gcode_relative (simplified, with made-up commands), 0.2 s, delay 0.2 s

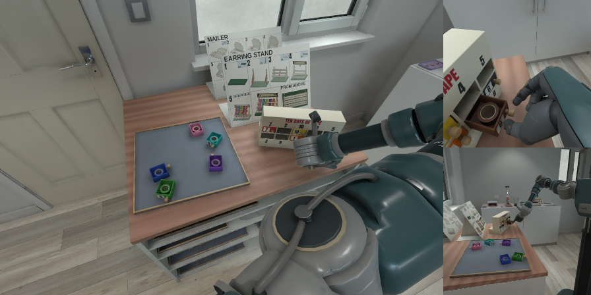R 130 -643 889, 35 -54 -76, -84 -55 0, 13, tips 15 27 124, 15 66 125, 7 43 74, -10 40 64, -21 39 59. Base. Head -50 48. Camera 101 -67 1420, 43 -51 -74, -77 -64 0

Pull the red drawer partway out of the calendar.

G91 G1 X20.5 Y19.1 Z7.7 A0.0 B0.0 C0.0 S12.6
M100 (ring) 0.0 -0.1 1.3
